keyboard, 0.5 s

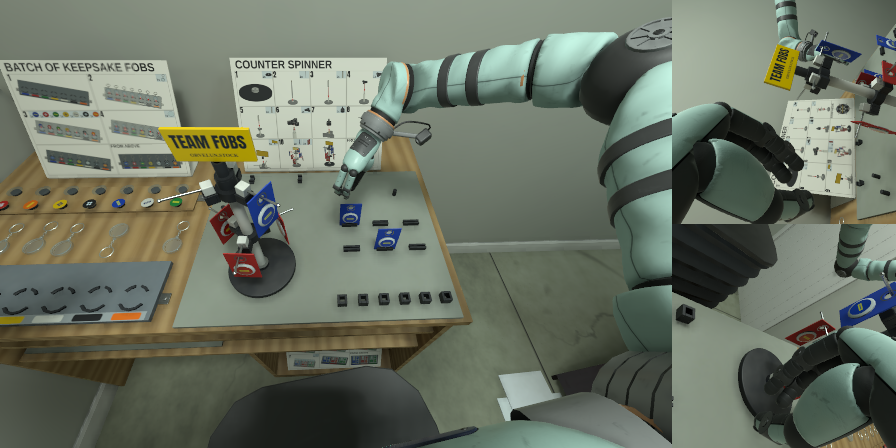R 31 378 380, -20 98 0, -62 -13 -77, 13, tips 13 26 104, 20 53 106, 5 52 106. L -412 240 151, 10 80 59, -78 43 -45, 14, tips 12 -26 105, 20 -53 106, 6 -53 105. Base. Head -10 48. Camera 552, 1 79 61, 100 -2 0

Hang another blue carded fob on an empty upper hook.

R> d39 f42 w26 i9 q26 j22
